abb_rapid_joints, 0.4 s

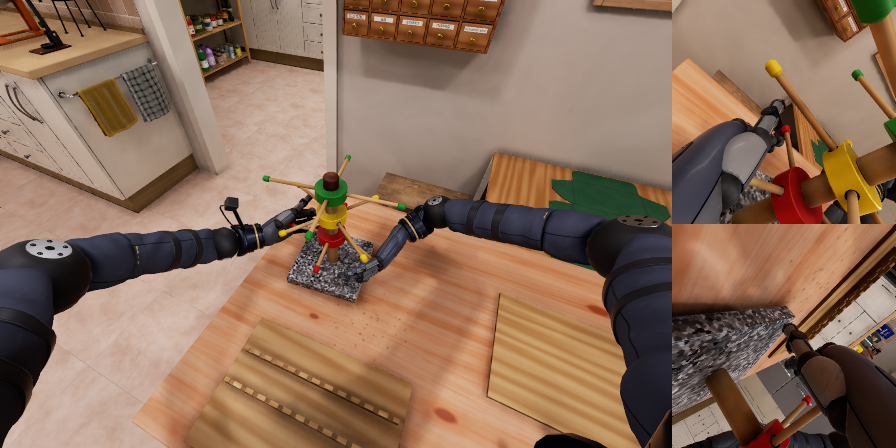R joints 67 45 -97 74 -23 63 -39, 536 -111 103, 39 91 -12, -83 29 -49, 0, tips 56 104 75, 21 106 124, 4 107 126, -12 107 121, -32 103 103. L joints 76 17 -125 57 -133 -45 -46, 593 -56 131, -39 -92 -5, -91 37 16, 0, tips 56 -104 75, 21 -105 125, 4 -106 126, -12 -107 122, -32 -102 104. Torso joints 670. Base. Head -10 47. Camera 127 -14 641, 67 -11 -73, -17 -99 0
T_ROB_R: MoveAbsJ [67.3,44.9,-97.4,73.5,-23.0,62.7,-39.4], vmax, fine, tool0;
T_ROB_R: g_MoveTo 0.0;
T_ROB_R: Set_thumb [55.7,103.6,74.7];
T_ROB_R: Set_index [20.7,105.9,124.1];
T_ROB_R: Set_middle [3.8,106.8,125.6];
T_ROB_R: Set_ring [-12.5,107.3,121.3];
T_ROB_R: Set_little [-31.9,103.1,102.9];
T_ROB_L: MoveAbsJ [75.8,16.8,-125.4,56.9,-132.9,-45.4,-46.0], vmax, fine, tool0;
T_ROB_L: g_MoveTo 0.0;
T_ROB_L: Set_thumb [55.7,-103.6,74.7];
T_ROB_L: Set_index [20.7,-104.7,124.6];
T_ROB_L: Set_middle [4.0,-106.4,125.6];
T_ROB_L: Set_ring [-12.3,-106.7,121.6];
T_ROB_L: Set_little [-31.6,-102.1,103.7];
Set_torso [670.1];
Set_base [0.0,0.0,0.0];
Set_head [-9.7,46.9];

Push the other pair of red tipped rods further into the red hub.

T_ROB_R: MoveAbsJ [68.3,41.6,-96.9,70.1,-22.8,63.2,-38.1], vmax, fine, tool0;
T_ROB_R: Set_thumb [55.8,103.7,74.7];
T_ROB_R: Set_index [20.7,105.9,124.2];
T_ROB_R: Set_middle [3.8,107.0,125.8];
T_ROB_R: Set_ring [-12.5,105.2,122.3];
T_ROB_R: Set_little [-32.3,103.8,102.3];
T_ROB_L: MoveAbsJ [75.4,15.8,-125.3,56.0,-132.8,-45.4,-45.7], vmax, fine, tool0;
T_ROB_L: Set_thumb [55.8,-103.8,74.8];
T_ROB_L: Set_index [20.7,-106.0,124.0];
T_ROB_L: Set_middle [4.0,-106.3,125.6];
T_ROB_L: Set_ring [-12.3,-106.6,121.7];
T_ROB_L: Set_little [-31.9,-103.7,103.3];
